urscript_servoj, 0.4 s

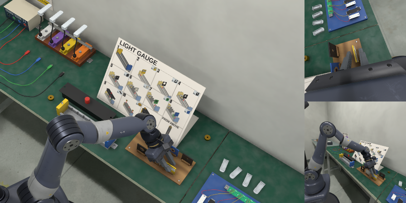R joints 3 27 85 -43 58 85, 553 -151 55, 24 -59 -77, -92 -38 1, 24. Torso joints 309. Base. Camera -32 -671 1536, 38 45 -81, 84 -54 9
servoj([0.0457, 0.4744, 1.4809, -0.7492, 1.0041, 1.4881])
rq_move(198)
set_torso([0.309])
set_base([0.000, 0.000, 0.0000])

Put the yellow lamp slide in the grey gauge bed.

servoj([0.0503, 0.4804, 1.4841, -0.7537, 0.9939, 1.4921])
rq_move(254)
set_base([0.000, 0.000, -0.0001])
